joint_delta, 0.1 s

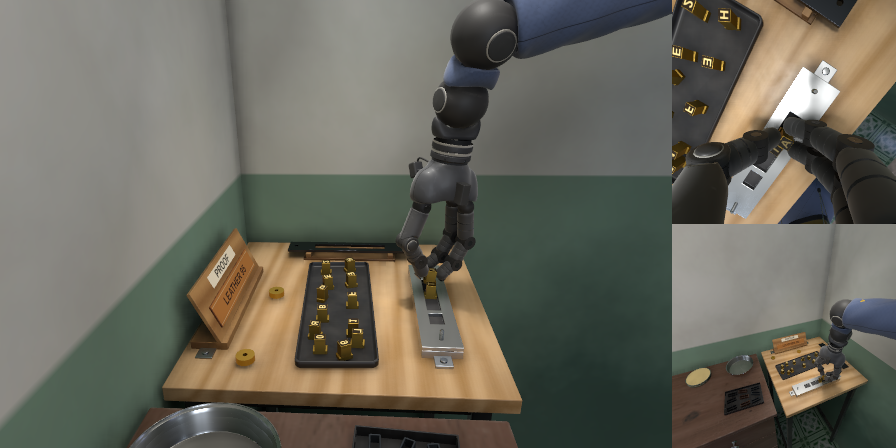R joints 121 42 -127 99 -65 17 -97, 828 -312 57, 9 6 -99, -47 -88 -10, 4, tips 0 -15 176, 15 9 176, -15 15 178. Torso joints 568. Base. Camera 529 341 406, 56 -75 -36, -80 -60 -1

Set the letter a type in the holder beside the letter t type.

R499500501506502492506496t500504499i500501500m500495498 B500500500
